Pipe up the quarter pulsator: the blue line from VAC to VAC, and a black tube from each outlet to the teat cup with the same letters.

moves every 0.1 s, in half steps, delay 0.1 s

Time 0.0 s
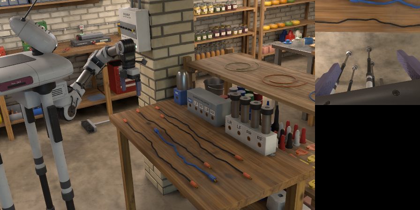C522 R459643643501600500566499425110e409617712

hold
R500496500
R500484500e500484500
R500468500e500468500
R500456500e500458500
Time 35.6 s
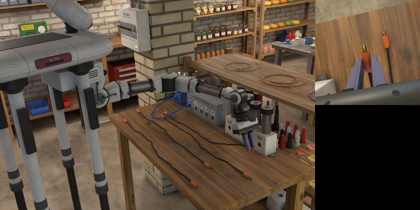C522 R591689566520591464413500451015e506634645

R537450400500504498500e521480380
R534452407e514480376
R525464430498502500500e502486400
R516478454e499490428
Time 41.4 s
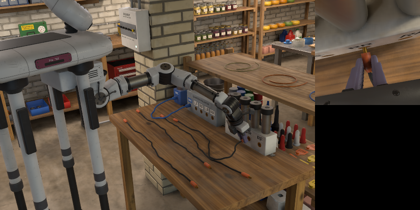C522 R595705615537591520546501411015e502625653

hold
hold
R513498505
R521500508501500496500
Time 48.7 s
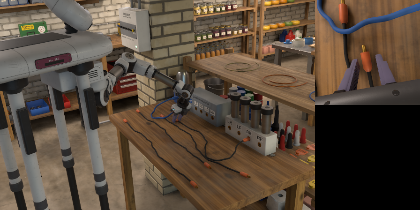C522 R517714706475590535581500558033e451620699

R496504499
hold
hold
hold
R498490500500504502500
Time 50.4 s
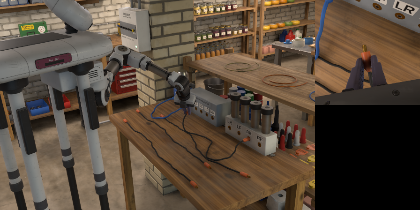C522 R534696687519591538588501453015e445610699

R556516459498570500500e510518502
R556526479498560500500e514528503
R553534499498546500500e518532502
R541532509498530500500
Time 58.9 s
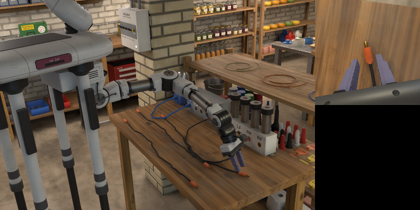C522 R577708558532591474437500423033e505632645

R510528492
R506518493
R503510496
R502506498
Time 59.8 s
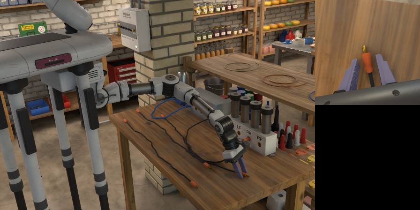C522 R579714556532591473436500423030e507637642

hold
R504504503
hold
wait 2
R504492499
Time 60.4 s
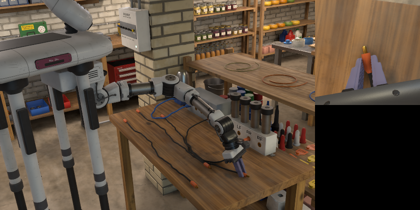C522 R579714556532591473437500423015e507637642

R507474495
R511446486500502500500
R515426477500506500500e504462482
R527420461500518500500e510470461
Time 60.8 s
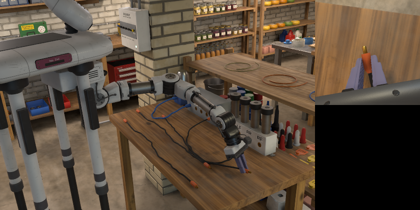C522 R581706554532591473436500423015e507635641

R537422442500530500500e512484441
R546430428500540500500e516502413
R551436425498544500500e514502393
R539454441498538500500e508502402
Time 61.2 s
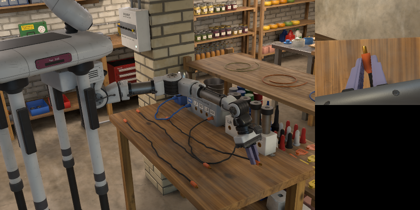C522 R589690542524591467419500441015e510631628

R527468461498524498500
R514486482500512498500
hold
hold
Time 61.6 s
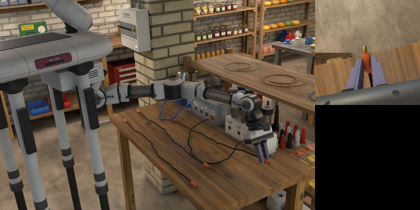C522 R594684534519591463411500455015e510631611

R500500502
hold
hold
hold
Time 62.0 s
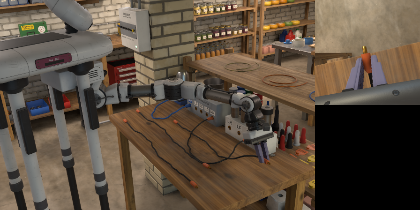C522 R594684534519591463411500455015e510631611

hold
R498502510500490500500
R494506521500476500500
R488508538500458500500
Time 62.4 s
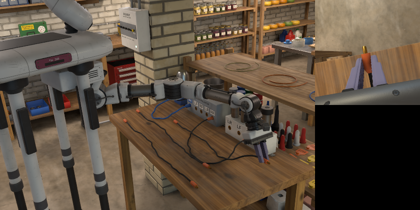C522 R593685536521591464414500450015e511631613

R480512555500442500500
R476514565500434500500e492464570
R478514567502430500500e487454552
R478514567502428500500e488458536
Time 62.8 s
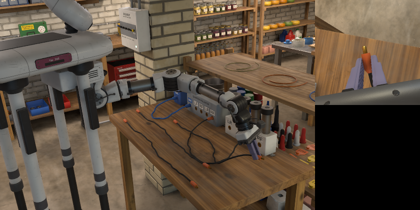C522 R589687547535591476442500418015e509626628

R478514567500428500500e490466527
R480516574500430498500e491474525
R484518585502436498500e490480527
R492520598502446500500e488488536
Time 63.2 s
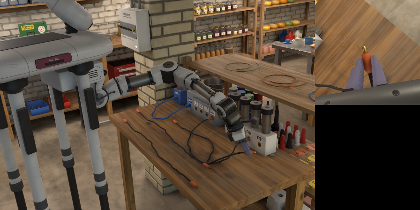C522 R585690563542591497491500400015e507618635

R499526610500454500500e486498546
R507532612500458500500e487506544
R516534601500462500500e491512533
R528538580500466500500e502524511
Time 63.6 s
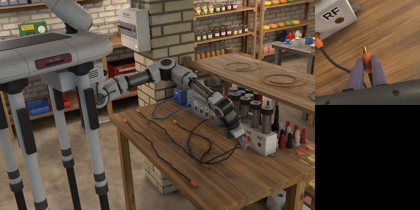C522 R586696586541591511525500403015e504617644

R538540555500470500500e511532488
R535534530502478500500
R523522515502486498500
R511508504500494498500
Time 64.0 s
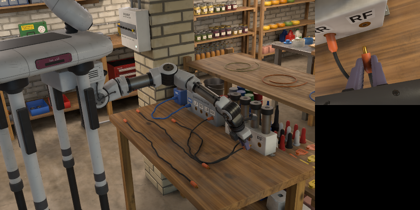C522 R593704597537591519544501410015e505623643

hold
hold
hold
hold
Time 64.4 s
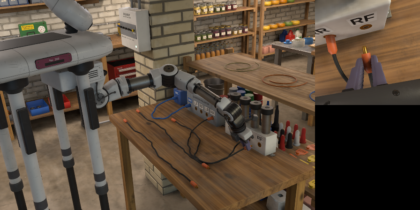C522 R594705597537591520545501411015e506624642

R510500500
R522500503
R532500503
R538500502
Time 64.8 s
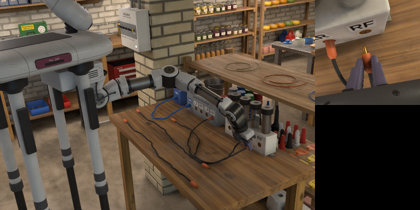C522 R597705598537591520546501411015e506626641

R532500505
R525500507
R518498510
R511500506
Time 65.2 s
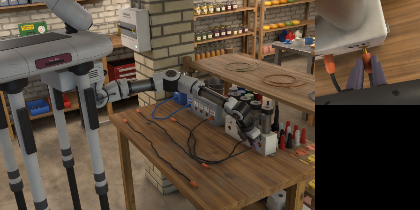C522 R603705599537591520546501411015e508629636

R509498504
hold
hold
hold
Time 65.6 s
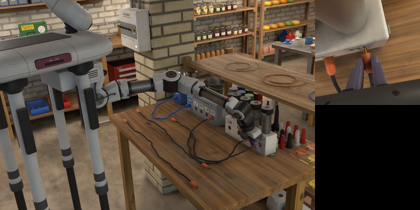C522 R604705599536591520546501411015e508630635

hold
hold
R513500505501500496500
R522500511501500494500
R526500512501502494500
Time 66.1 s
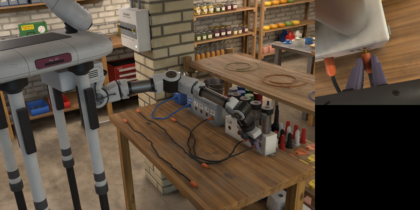C522 R604705600537591520546501411015e508630635

R530502514e502504490
R528502512502502492500e502498492
hold
hold
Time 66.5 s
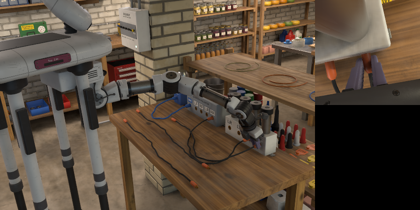C522 R606705600537591520546501411015e509631633

hold
R511500504501502496500
R502498500500502498500
R500498500
R500498500500502498518
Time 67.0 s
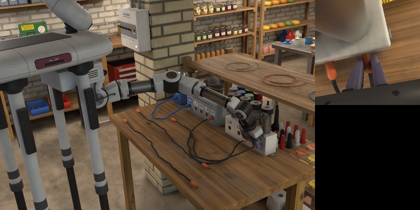C522 R606705600536591520546501411015e509630634

hold
R500498500500500498500
hold
R500500500
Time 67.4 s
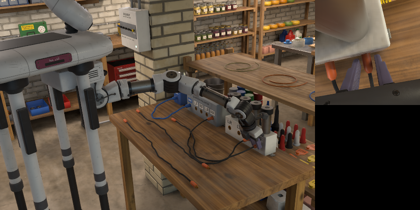C522 R606705600537591520546501411033e509630635

hold
hold
R495490497
R487474493
R472456486500494500500
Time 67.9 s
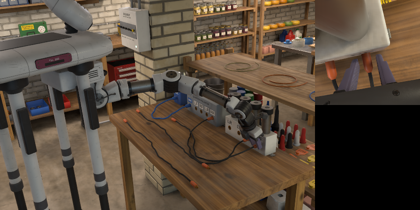C522 R605704600538591520546501411033e508629635

R457444479500484500500
R435444478500468500500e491442506
R419454485500454500500
R417472517502450500500
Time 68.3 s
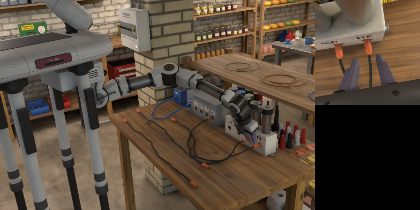C522 R596693596535591524556500417033e507620638

R419488557502452500500e478466546
R422498588500454500500e468466567
R425504605500458500500e462474576
R428508612500460502500e457478577
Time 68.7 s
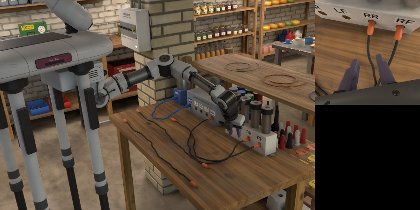C522 R579689606525590535581500442033e502611647

R430506612500460502500e454480574
R428506612502458500500e451494578
R426508611502458500500e445512585
R428508610500460502500e443510578
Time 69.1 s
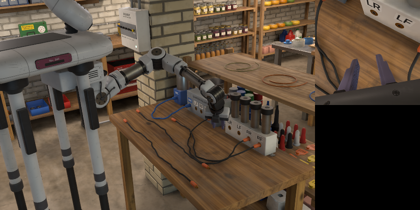C522 R563691630514590541595500469033e492608664

R430506610500460502500e439496567
R428504608500460500500e437488558
R428504608502460500500e433496557
R428506608502462500500e430520563
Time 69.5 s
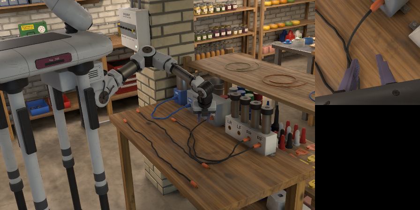C522 R548692654501591542600500499033e478608679

R430506608500462500500e426522560
R428506608500460500500e427506548
R429506606500460500500e431498537
R432506602500462500500e434500531
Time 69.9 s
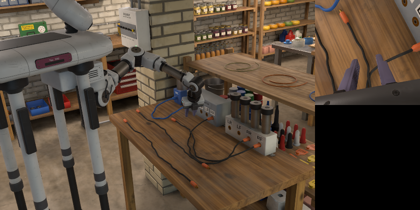C522 R532693678488591541596500528033e462610692

R439504596502466500500e442500525
R454504572502474500500e458500516
R470502545500482500500
R485500521
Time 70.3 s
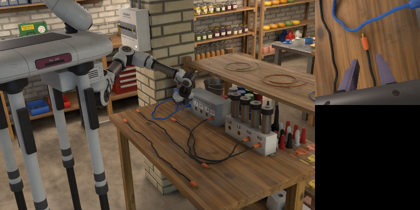C522 R520694698479590537586500551033e449610697

hold
hold
hold
hold
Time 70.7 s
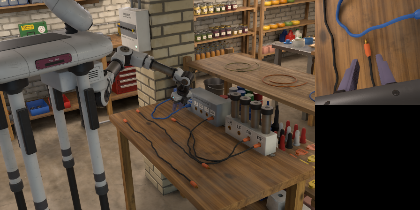C522 R518694701477591536584500554033e447610698

R497512504
R494526507
R491544512
R490558516e503528507
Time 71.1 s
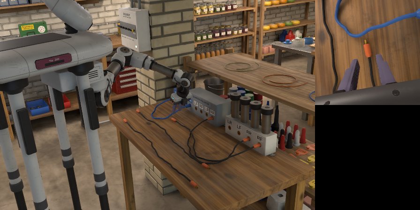C522 R517697702477591536584500554033e447612698

R488562516
R488556516
R489544514
R494532511
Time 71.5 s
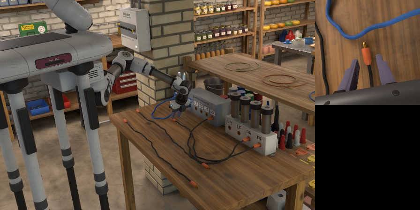C522 R515710705477590536584500554033e447619700

R494520507
R497512505
hold
R500506502
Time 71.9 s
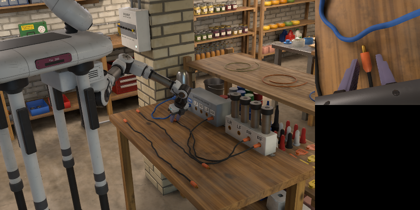C522 R514714707477590536584500554033e447622701

R500506502500500502467
hold
hold
R500506502500500500500
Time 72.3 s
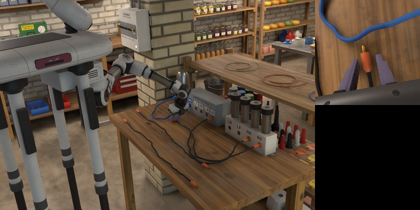C522 R514714707477590536584500554032e447622701

hold
hold
hold
hold
R496490499500504502500e496488499
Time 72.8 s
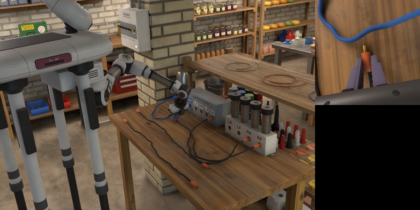C522 R514714707478590537584499554015e447622701

R496472499498510502500e490472498
R500442500498520500500e482454496
R502422500500528500500
R506422499500538502500
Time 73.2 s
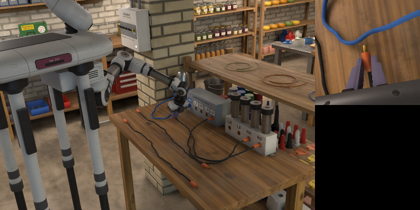C522 R514708707480591538588500547015e444616700

R511438496500548502500
R522466494498560500500e467488503
R530490492498568500500e465514511
R535502491498572502500e471518510
